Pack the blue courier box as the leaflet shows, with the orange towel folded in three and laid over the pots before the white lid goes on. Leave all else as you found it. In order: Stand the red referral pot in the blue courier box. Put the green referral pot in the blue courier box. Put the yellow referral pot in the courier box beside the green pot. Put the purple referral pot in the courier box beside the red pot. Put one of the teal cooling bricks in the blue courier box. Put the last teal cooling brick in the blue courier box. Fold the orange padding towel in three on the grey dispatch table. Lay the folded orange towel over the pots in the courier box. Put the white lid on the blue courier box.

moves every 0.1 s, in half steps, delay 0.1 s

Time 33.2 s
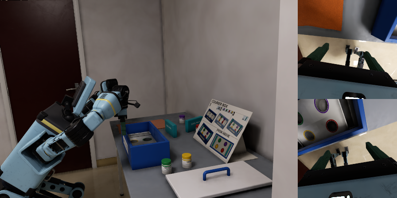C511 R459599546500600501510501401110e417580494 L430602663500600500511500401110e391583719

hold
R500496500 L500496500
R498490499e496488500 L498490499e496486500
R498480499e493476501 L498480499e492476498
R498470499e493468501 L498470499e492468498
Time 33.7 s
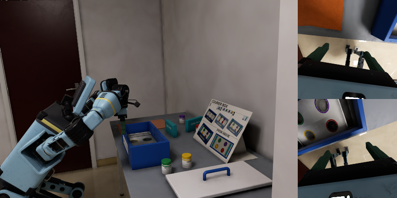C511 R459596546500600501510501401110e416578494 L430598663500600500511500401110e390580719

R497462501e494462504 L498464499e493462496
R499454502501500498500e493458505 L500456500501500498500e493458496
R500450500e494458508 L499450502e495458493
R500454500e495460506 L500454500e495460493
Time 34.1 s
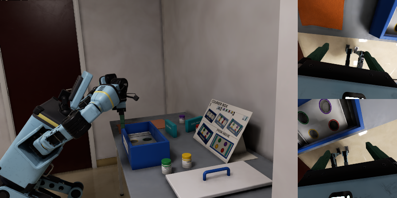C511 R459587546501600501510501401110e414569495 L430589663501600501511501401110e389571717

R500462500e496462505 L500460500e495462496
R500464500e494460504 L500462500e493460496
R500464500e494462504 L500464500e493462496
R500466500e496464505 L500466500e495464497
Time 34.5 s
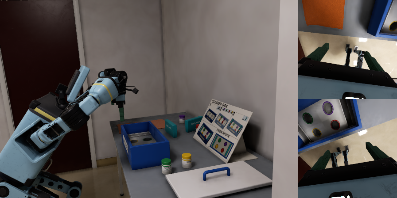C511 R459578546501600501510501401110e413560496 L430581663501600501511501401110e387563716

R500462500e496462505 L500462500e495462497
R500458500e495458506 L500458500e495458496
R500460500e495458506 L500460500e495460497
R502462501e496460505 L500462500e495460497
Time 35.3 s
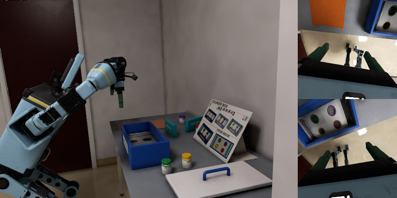C511 R459560546501600501510501401110e411543498 L430563663501600501511501401110e385545715

R501458498e496458505 L500458500e495458496
R500460500e496458505 L500460500e495460497
R500460500e496458505 L501460498e495460497
R502458501e496458505 L503460499e495458496
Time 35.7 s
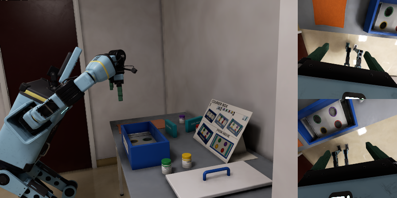C511 R459550546501600501510501401110e410533499 L430553663501600501511501401110e384536714

R500456500e495458506 L500458500e495458497
R500460500e496460505 L500458500e495460497
R500460500e496460505 L500460500e495460497
R500458500e496458505 L500460500e495460497
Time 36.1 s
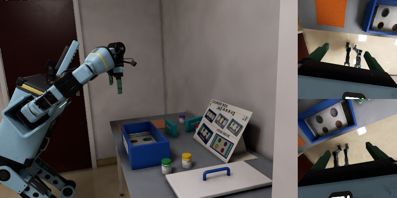C511 R459541546501600501510501401110e409524500 L430544663501600501511501401110e383527713

R500460500e496458505 L500458500e495460497
R500462500e496460505 L500460500e495460497
R502466501e496462505 L502466501e495462497
R502476501e496466503 L502476501e496468500
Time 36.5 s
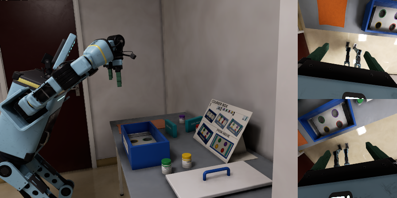C511 R459533546501600501510501401110e408516501 L430536663501600501511501401110e382518712

R502486501e497476501 L502484501e497476501
R503496499499500502500 L502494501499500502500
L502500501
hold
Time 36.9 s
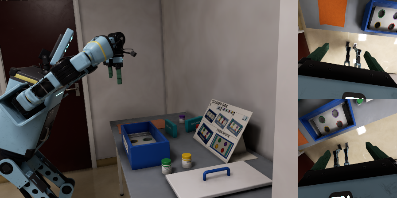C511 R460533546500600501510501401110e408513502 L431535663500600500511500401110e382515712

hold
hold
hold
B504501497
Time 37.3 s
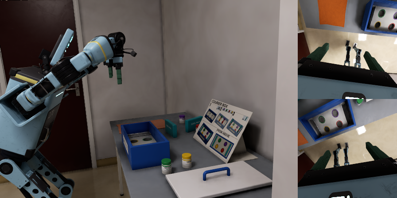C511 R459532546500600501510501401110e408513502 L430535663500600500511500401110e382515712

B512503489
B523506479
B534508470
L508504502 B544510461
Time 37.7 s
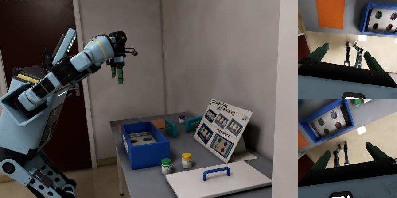C511 R464532542500600501505501400110e411513500 L442534660500600500505500400110e397515711

B552511454
B558512449
B562513445
B565514443
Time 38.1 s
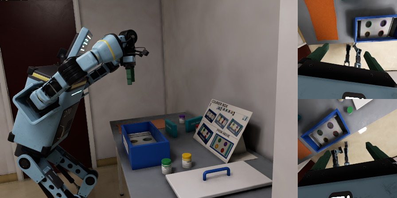C511 R479532527500600501489501401110e420513494 L475535647500600500490500400110e438515705

B565514443
B563513445
R498500499 B559512448
B553511452
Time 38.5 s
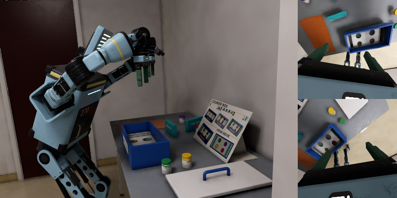C511 R493533509500600501473501404110e428513486 L509535628500600500474500404110e482515692

B545510459
B536508467
B526506476
B516504486
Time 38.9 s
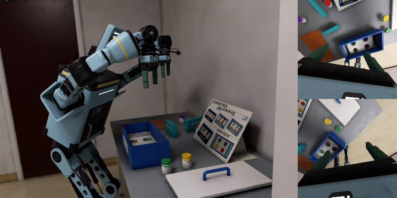C511 R500533497500600501463501407110e432513481 L528535613500600500464500407110e507515679

hold
hold
hold
hold
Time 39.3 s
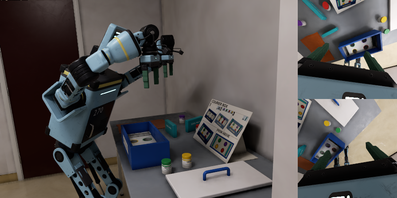C511 R499532496500600501462501407110e433513480 L528535612500600500463500407110e509515678

hold
hold
hold
hold
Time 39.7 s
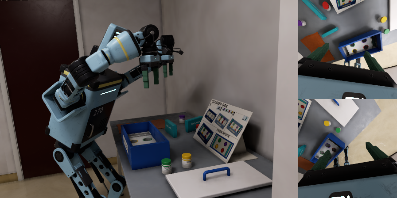C511 R500532496500600501462501407110e433513480 L529535612500600500463500407110e509515678

L513522509500502500500e495500515
L531548518499506497494e492502530
L544568528499508497500e498522537
L549576533497510496495e504538538
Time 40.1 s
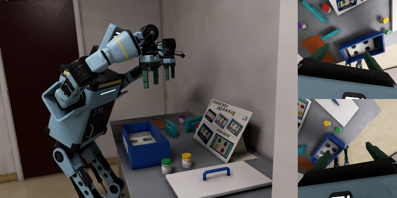C511 R500532496500600501462501407110e433513480 L535544616501600500460501409104e508517683

L553584533497510496500e507550535
L554582531497512496495e506546529
L553586533499512497500e501542530
L553582533497512496495
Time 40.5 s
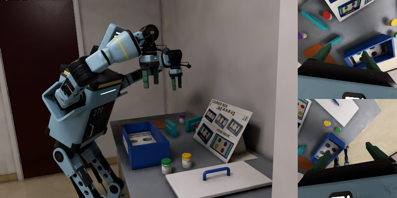C511 R500532496500600501462501407110e433513480 L546562623503600498452500412096e509527690

L553582533498512495500
L553582533496514494494
L551584532495514496500
L553584533497514496495
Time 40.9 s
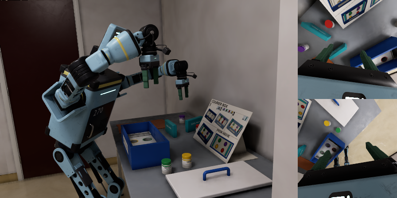C511 R500532496500600501462501407110e433513480 L559583631506600495442499419080e510537695

L554582531498514495500e500532509
L554580531496514494500e502530505
L549576531495512496500e500528504
L546574529497510496500
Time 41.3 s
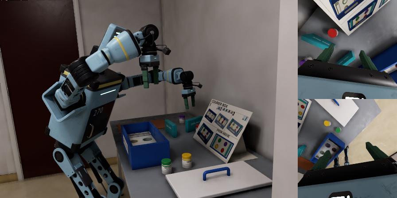C511 R500533496500600501462501407110e433513480 L569598637508599492435499424080e510544696

L545568526497508496500
L543570526499508497500
L545566526498508495500
L543566526497508496500
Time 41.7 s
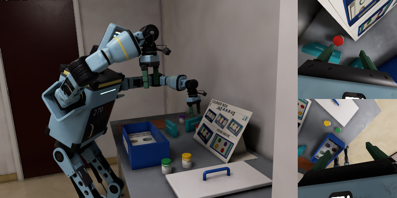C511 R500533496500600501462501407110e433513480 L579613642509599490430500429080e511551693

L538558523499506497500
L530546517499506497500
L518526509
hold
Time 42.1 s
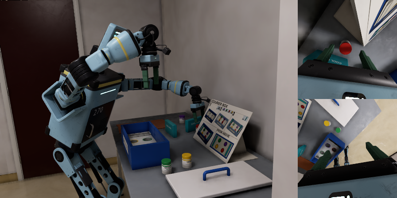C511 R500532496500600501462501407110e433513480 L585623646510599489427500432080e513556689

hold
hold
hold
L493524505500500500496
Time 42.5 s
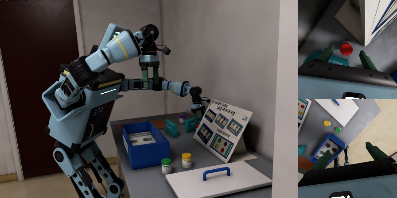C511 R500532496500600501462501407110e433513480 L585623646510599489427500432080e513556689

L488546510500500500490e496512509
L491556509
L498548504
L500530500
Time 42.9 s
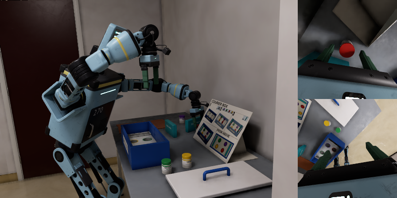C511 R500532496500600501462501407110e433513480 L584635648510599489427500432070e512560690

hold
L500500500
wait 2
L500500500500500500471
hold
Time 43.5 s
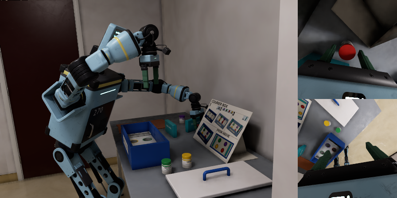C511 R500532496500600501462501407110e433513480 L584635648510599489427500432063e512560689

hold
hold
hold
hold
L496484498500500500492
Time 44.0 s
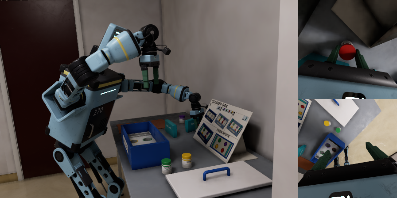C511 R500532496500600501462501407110e433513480 L584635648510599489427500432047e512560689

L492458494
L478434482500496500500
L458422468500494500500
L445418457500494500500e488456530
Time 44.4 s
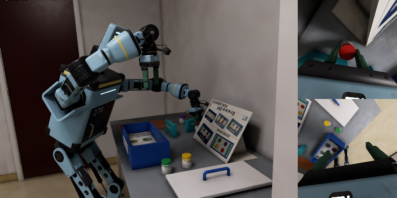C511 R500532496500600501462501407110e433513480 L580625645511599489428500430048e511555694

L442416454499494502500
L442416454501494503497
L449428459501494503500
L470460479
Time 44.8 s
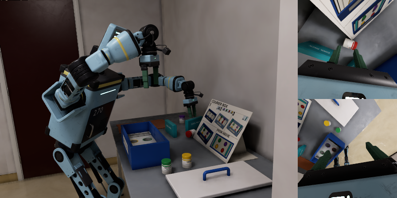C511 R500532496500600501462501407110e433513480 L568607635512599490431501427041e509547698

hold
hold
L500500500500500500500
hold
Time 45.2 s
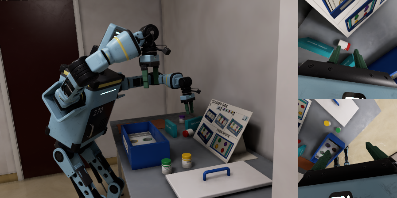C511 R500532496500600501462501407110e433513480 L566604634511599490432500426041e509546698

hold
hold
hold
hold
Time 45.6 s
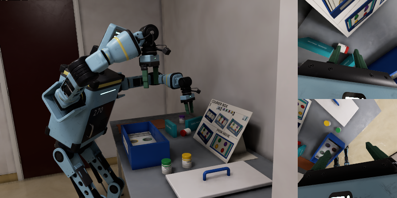C511 R500532496500600501462501407110e433513480 L566604634511599490432500426041e509546698

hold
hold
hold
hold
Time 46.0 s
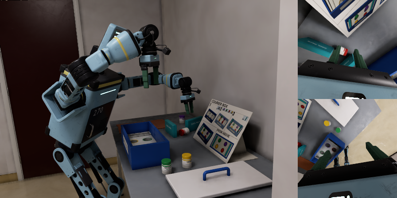C511 R500532496500600501462501407110e433513480 L566604634511599490432500426041e509546698

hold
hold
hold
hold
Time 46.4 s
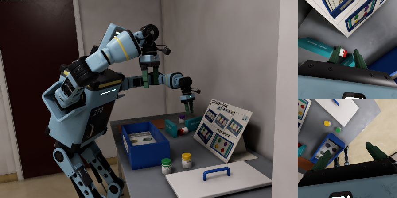C511 R500532496500600501462501407110e433513480 L566604634511599490432500426041e509546698

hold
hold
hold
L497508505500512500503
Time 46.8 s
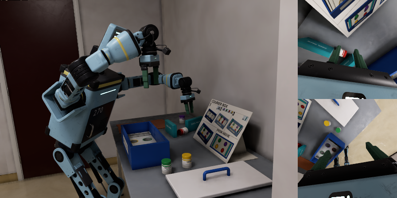C511 R500532496500600501462501407110e433513480 L566604634511599490432500426041e509546698

L493518510500526500506
L491522513500534500500
L491522513502536501503
L491522513502536501500
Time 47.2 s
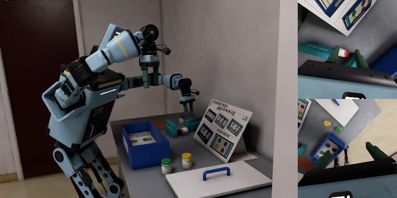C511 R500532496500600501462501407110e433513480 L564607636509599489419500441050e508549700

L492522512500536500504
L492522512500536500500
L492520512500536500503
L492520512502536501500
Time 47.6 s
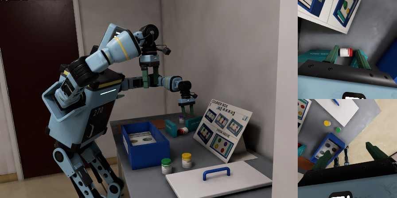C511 R500532496500600501462501407110e433513480 L562612639505599487406501465057e506551702

L492520512502536501504e499500502
L495518511500536500500
L495516511500536500504
L493518510503538499500
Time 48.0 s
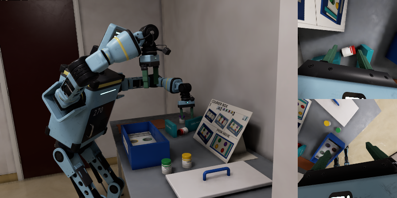C511 R500532496500600501462501407110e433513480 L561616641501599487400500492065e506552703

L493516510501538498503
L493516510500536500500
L492516512502536501504
L492516512502536501500
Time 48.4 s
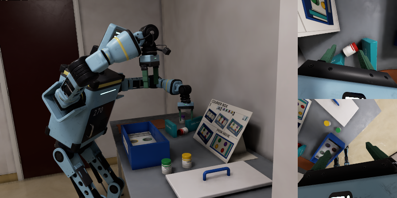C511 R500532496500600501462501407110e433513480 L559620643498599488402500520072e506553704

L494518513500536500500
L494520513501536498500
L492520512501536498500e499500502
L491520513501536498500
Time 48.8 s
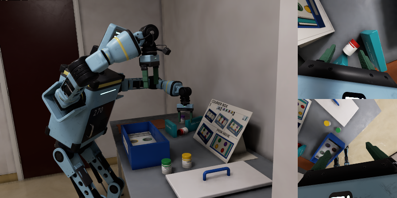C511 R500532496500600501462501407110e433513480 L558624646495599490411500546072e505555704

L493520514501536498503
L493524514500536500500
L493524514500536500500
L491522513503532499500
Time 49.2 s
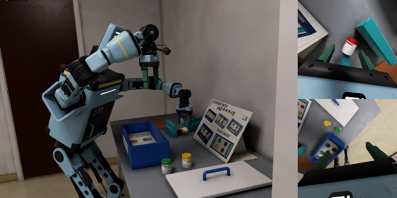C511 R500532496500600501462501407110e433513480 L556629649493599492427500569075e505556705

L493516510503526499500
L495510506500516500500
hold
hold
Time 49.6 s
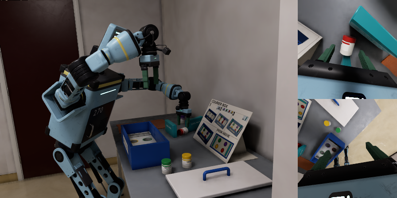C511 R500532496500600501462501407110e433513480 L555632651492599494440500580075e504557705

hold
hold
L501514498500500500497
L500530500
L500540500
